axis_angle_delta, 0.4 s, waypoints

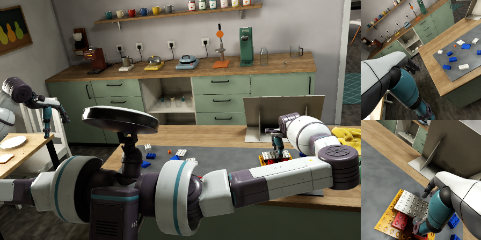R 761 -463 57, -2 7 -100, 97 23 0, 39, tips 22 18 146, 22 99 147, 9 55 82. L 361 459 395, 0 0 -100, -100 0 0, 119, tips 21 14 152, 30 -130 154, 6 -130 154. Base. Camera -707 -503 962, 85 31 -42, 28 -95 -13

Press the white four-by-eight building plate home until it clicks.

right position: 0.7 0.2 0.9; rotation: -0.93 -0.37 0.00 1.1; gripper: 3.8; thumb: 0.1 0.1 -0.4; index: 0.0 0.0 -0.2; middle: 0.0 -0.1 1.1
left position: 0.0 0.0 0.0; index: 0.0 0.0 0.0; middle: 0.0 0.0 0.0
base: 0.0 0.0 0.0
